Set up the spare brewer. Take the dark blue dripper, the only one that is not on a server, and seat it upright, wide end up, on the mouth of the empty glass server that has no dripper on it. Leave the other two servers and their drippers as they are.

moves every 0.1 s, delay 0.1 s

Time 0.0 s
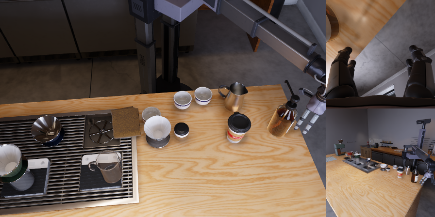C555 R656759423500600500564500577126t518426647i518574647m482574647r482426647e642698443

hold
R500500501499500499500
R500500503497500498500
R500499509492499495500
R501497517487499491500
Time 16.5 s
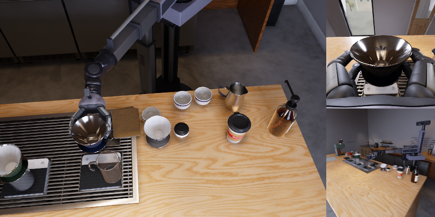C555 R443714374508515401400499492102t518442647i518559647m482547647r482456647e451705455

R524500470
R518500478
R511499487
R505499494
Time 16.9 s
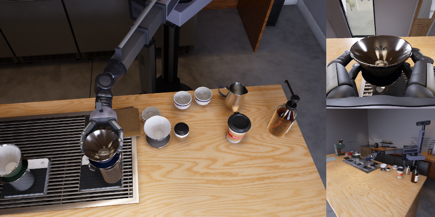C555 R453714362508515401400499492102t518442647i518559647m482547647r482456647e458705445

R502500498
hold
hold
hold
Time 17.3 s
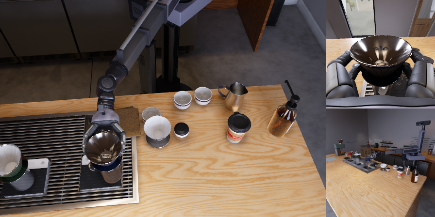C555 R453714361508515401400499492102t518442647i518559647m482547647r482456647e458705445

R500502500
R500508500e499509500
R500515500e499515500
R500517500e499518500
R500514501e499514500
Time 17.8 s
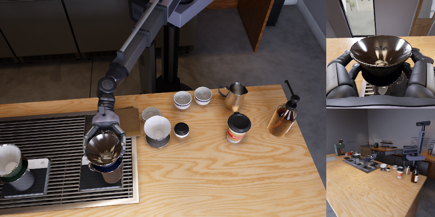C555 R453718361508515401400499492102t518442647i518559647m482547647r482456647e458710445

hold
Ri500486501
hold
hold
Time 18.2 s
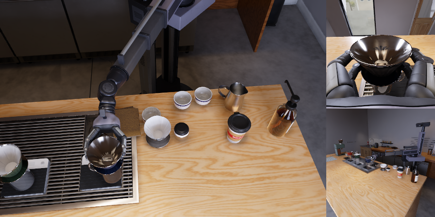C555 R453721361508515401400499492101t518442647i518559647m482546647r482456647e458712445

R500500500t500510500i500488501m500487499r500512499
Rt500504501i500495501m500494500r500505500
Rt500499500i500500501m500501500r500499500
Rt500499500i500501500
Rt500499500i500501500m500502500r500498500
Rt500498500i500502500m500502500r500498500
Rt500496500i500503500m500504500r500496500
Rt500493500i500510500m500514500r500485500
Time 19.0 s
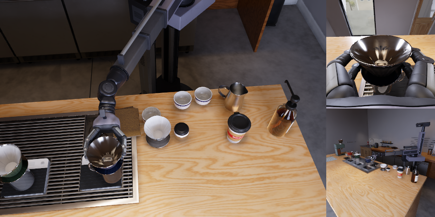C555 R453721361508515401400499492107t518439647i518562647m482549647r482453647e458712445

Rt500490500i500511500m500519500r500479500
Rt500492501m500521500r500477500
Rt500493500
hold
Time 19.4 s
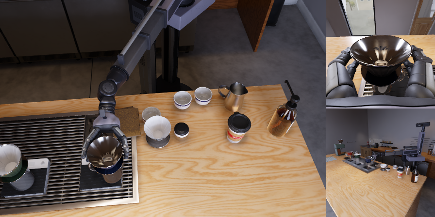C555 R453721361508515401400499492126t518428647i518574647m482571647r482429647e458712445

hold
hold
Rt500501500
R500500502
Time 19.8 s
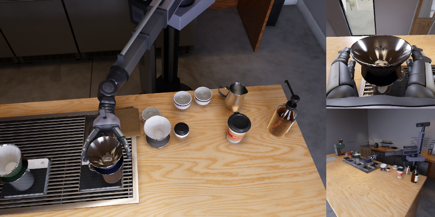C555 R453721361508515401400499492126t518426647i518574647m482575647r482426647e458712445

R500500506
R499500516
R497500527
R496500536
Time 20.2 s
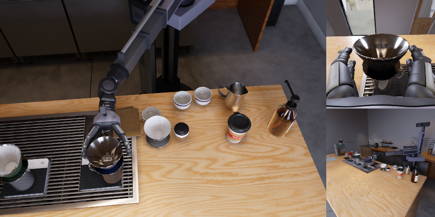C555 R453721367508515401400499492126t518426647i518574647m482575647r482426647e458712451

R496500541
R497500541
R497500537
R497500528
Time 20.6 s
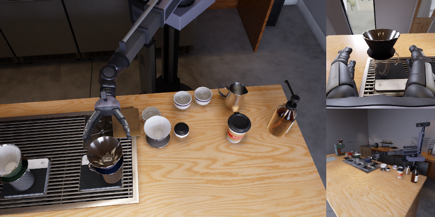C555 R452721384508515401400499492126t518426647i518574647m482575647r482426647e457712467

R498500516
R500501506
hold
R500500500
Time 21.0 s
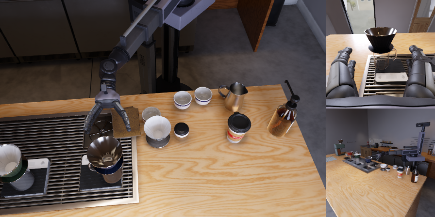C555 R451721388508515401400499492126t518426647i518574647m482575647r482426647e457712471

hold
hold
hold
hold
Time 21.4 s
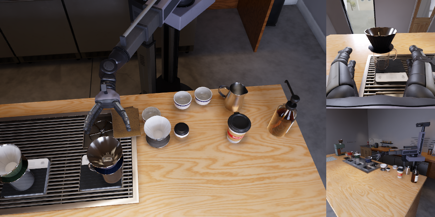C555 R451721388508515401400499492126t518426647i518574647m482575647r482426647e457712472

hold
hold
hold
hold
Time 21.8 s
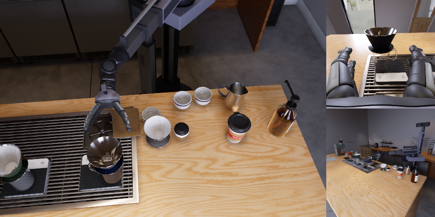C555 R451721388508515401400499492126t518426647i518574647m482575647r482426647e457712472

done
